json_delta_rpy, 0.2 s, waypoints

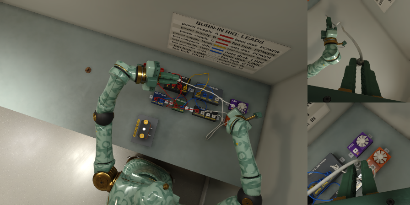R 691 -229 274, 51 -24 -82, -43 -90 0, 10. L 631 138 516, 38 -90 -21, 61 7 79, 10. Base. Camera 380 113 1272, 17 8 -98, 44 -90 1

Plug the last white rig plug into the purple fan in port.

{"right": {"position": {"x": -0.6, "y": 1.4, "z": 0.6}, "rotation": {"roll": -0.5, "pitch": 0.0, "yaw": 0.2}, "grip": 0.00}, "left": {"position": {"x": -0.9, "y": 1.9, "z": -0.1}, "rotation": {"roll": -0.1, "pitch": -0.1, "yaw": 0.1}, "grip": 0.00}, "base": {"forward": -0.7, "left": -40.3, "turn_left": -7.1}}
